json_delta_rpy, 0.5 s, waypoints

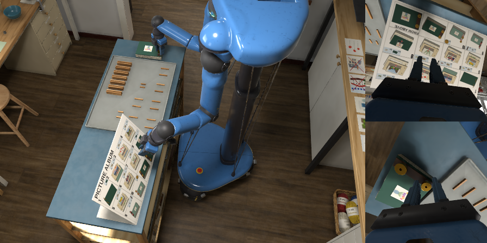R 378 -356 56, 0 0 -100, -69 72 0, 32. L 371 422 210, 50 0 -87, 0 100 0, 22. Base. Camera 155 1089 1510, 3 -54 -84, -100 -6 1

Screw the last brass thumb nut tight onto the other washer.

{"right": {"position": {"x": 2.8, "y": -1.0, "z": 0.7}, "rotation": {"roll": 0.1, "pitch": 0.0, "yaw": 67.4}}}
